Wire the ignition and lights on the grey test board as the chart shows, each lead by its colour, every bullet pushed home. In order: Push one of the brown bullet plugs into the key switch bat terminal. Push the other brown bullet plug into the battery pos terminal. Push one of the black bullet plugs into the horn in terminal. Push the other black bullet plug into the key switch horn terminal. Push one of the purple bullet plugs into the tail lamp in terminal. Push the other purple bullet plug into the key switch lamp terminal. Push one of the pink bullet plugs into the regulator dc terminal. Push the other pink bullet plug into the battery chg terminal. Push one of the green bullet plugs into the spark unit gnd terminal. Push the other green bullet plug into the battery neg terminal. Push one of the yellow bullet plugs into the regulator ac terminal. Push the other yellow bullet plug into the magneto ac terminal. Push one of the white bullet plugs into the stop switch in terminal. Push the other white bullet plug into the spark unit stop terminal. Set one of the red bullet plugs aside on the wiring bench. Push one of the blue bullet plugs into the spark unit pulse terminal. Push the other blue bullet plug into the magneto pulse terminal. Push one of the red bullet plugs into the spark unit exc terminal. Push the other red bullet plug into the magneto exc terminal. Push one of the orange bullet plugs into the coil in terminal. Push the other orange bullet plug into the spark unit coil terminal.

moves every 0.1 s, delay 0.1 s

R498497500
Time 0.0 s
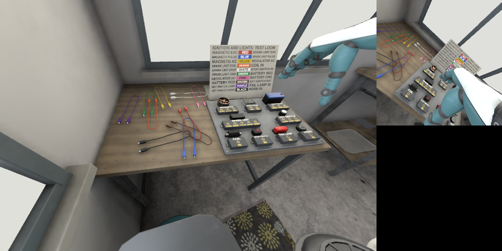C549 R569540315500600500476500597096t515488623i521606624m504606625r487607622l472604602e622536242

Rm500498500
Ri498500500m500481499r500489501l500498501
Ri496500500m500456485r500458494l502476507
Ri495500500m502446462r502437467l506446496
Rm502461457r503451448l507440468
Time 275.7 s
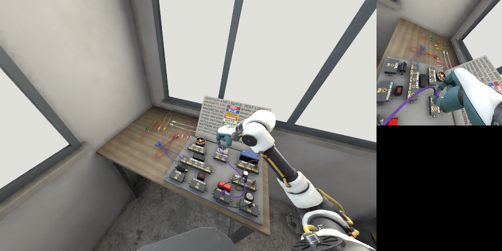C541 R539617346494600495442500581000t517535624i516556625m506545563r490543556l478542550e595612274

B512548445
B515554438
B517560431
B518564426
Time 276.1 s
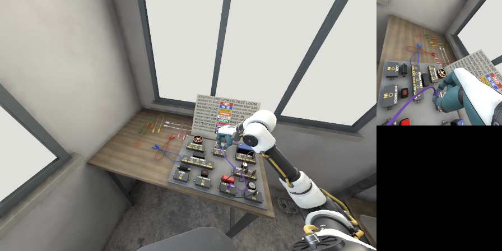C541 R541616346495600496442501581000t517535624i516556625m506545563r490543556l478542550e602611274

Rt503526489 B519568420
B520570417
B520571416
B520571417
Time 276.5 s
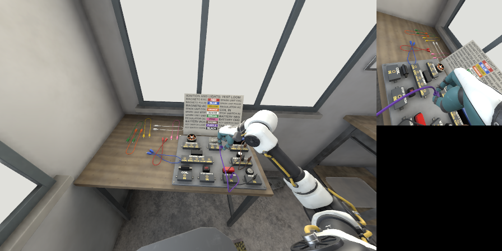C541 R542616346494600495442500581000t516535624i516556625m506545563r490543556l478542550e605608274

R505501498 B520570418
B518567423
R504504506 B517564426
B515558433
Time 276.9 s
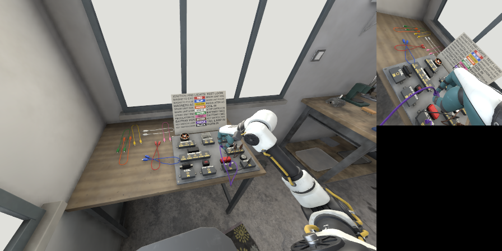C540 R542616349494600496442500581000t516535624i516556625m506545563r490543556l478542550e602609280

R499502506 B514551441
B511544449
B509536458
B506527468
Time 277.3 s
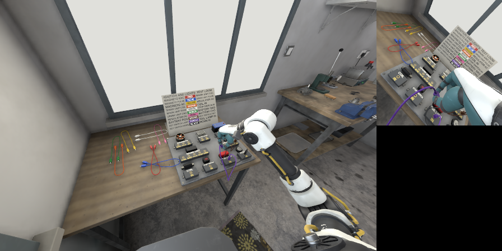C540 R542616349494600496442500581000t516535624i516556625m506545563r490543556l478542550e602610277

B504518479
B501508490
hold
hold
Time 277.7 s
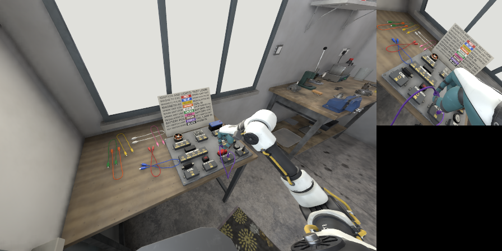C540 R542616349495600496442500581000t516535624i516556625m506545563r490543556l478542550e601610275

hold
hold
hold
hold
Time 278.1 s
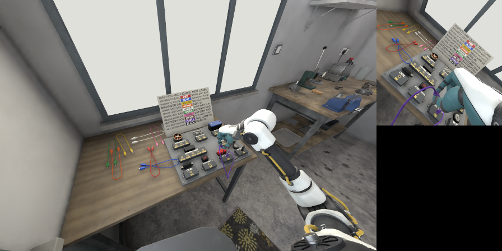C540 R542616349494600496442500581000t516535624i516556625m506545563r490543556l478542550e599610276

hold
hold
R501501501
hold
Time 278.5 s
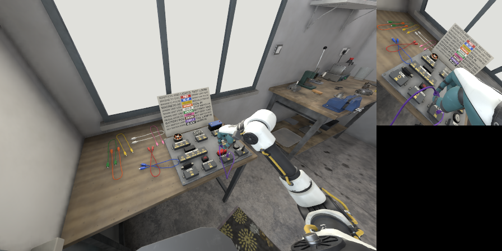C540 R542616349494600496442500581000t516535624i516556625m506545563r490543556l478542550e599610276

R501501502
R502501503500502501500t503525489i504478490
R502500504499505501500
R502499507498511502500t503524490
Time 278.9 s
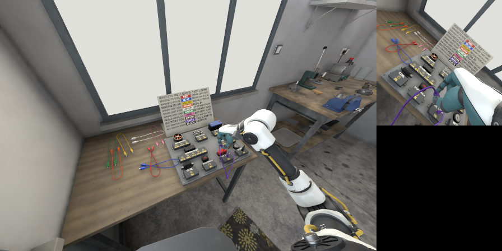C540 R542616349494600496443500582000t515536624i517557625m506545563r490543556l478542550e599610276

R501498511498517503500
R502498515498524504500
R503498518498529506500
R504499519498534507500t507522491
